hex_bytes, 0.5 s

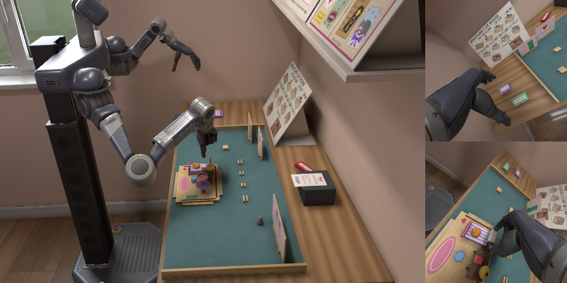R -68 781 1298, 0 99 -16, 5 16 99, 17, tips 15 24 125, 15 69 126, 7 44 66, -10 42 59, -22 40 53. L -157 607 1802, 0 100 0, -100 0 -2, 96, tips 15 12 123, 21 -106 124, 4 -106 125, -13 -107 122, -28 -104 102. Base. Camera 1697, -2 49 87, 100 4 0

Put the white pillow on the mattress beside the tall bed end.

7D98829917FD80175BFA18008008008008008008008008008008008008008008007FB7FF802800800800000800800800800800800800800800800800800800800800800800800
